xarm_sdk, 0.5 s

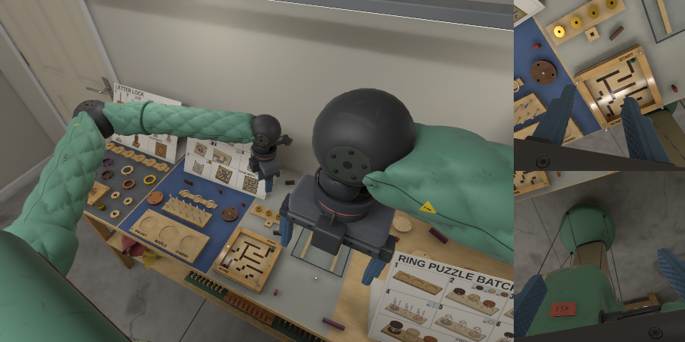R 359 -193 606, -5 0 -100, -3 -100 0, 110. L 682 72 293, -1 1 -100, -63 -77 0, 46. Base. Camera 148 -209 989, 59 34 -73, 47 -88 -4
right.set_servo_cartesian([358.6, -193.0, 605.6, -180.0, 2.9, -1.5])
right.set_gripper_position(850)
left.set_servo_cartesian([682.1, 71.5, 292.5, 179.8, 1.0, -39.3])
left.set_gripper_position(354)
base.move(0.0, 0.0, 0.0)

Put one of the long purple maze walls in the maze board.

right.set_servo_cartesian([358.5, -193.2, 605.6, -180.0, 2.9, -1.5])
left.set_servo_cartesian([783.3, 41.0, 195.1, 179.8, 0.1, -46.9])
left.set_gripper_position(255)
base.move(0.1, -0.1, 0.0)
